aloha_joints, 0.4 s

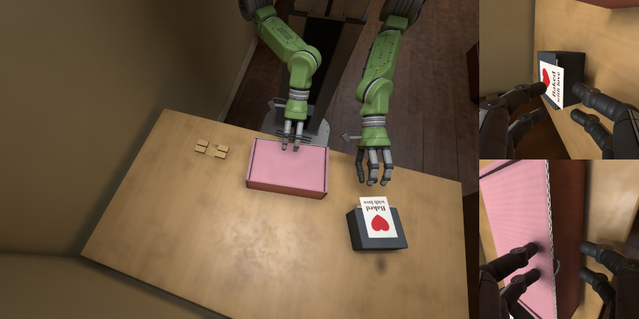R joints -44 -39 41 91 -3 -75 -117, 409 -8 865, 61 8 -79, -78 -9 -62, 50, tips 18 -33 147, 18 33 147, -18 33 147, -18 -33 146. L joints -5 -46 40 91 -30 -36 56, 487 244 906, 84 26 -48, -46 -14 -88, 30, tips 18 23 147, 18 -23 147, -18 -23 147, -18 23 146. Torso joints 793. Base. Camera 821 -8 1561, -39 -19 -90, -31 95 -6
[-0.092, -0.805, 0.697, 1.584, -0.531, -0.635, 0.970, 0.24, 0.018, 0.023, 0.147, 0.018, -0.023, 0.147, -0.018, -0.023, 0.147, -0.018, 0.023, 0.146, -0.767, -0.677, 0.717, 1.589, -0.058, -1.304, -2.040, 0.39, 0.018, -0.033, 0.147, 0.018, 0.033, 0.147, -0.018, 0.033, 0.147, -0.018, -0.033, 0.146, 0.793, 0.000, 0.000, 0.000]

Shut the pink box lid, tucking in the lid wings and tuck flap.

[-0.044, -0.676, 0.659, 1.469, -0.556, -0.581, 0.965, 0.12, 0.018, 0.014, 0.147, 0.018, -0.015, 0.147, -0.018, -0.015, 0.147, -0.018, 0.015, 0.146, -0.809, -0.776, 0.812, 1.713, 0.004, -1.467, -1.996, 0.40, 0.018, -0.033, 0.147, 0.018, 0.034, 0.147, -0.018, 0.032, 0.147, -0.018, -0.033, 0.147, 0.793, 0.000, 0.000, 0.000]
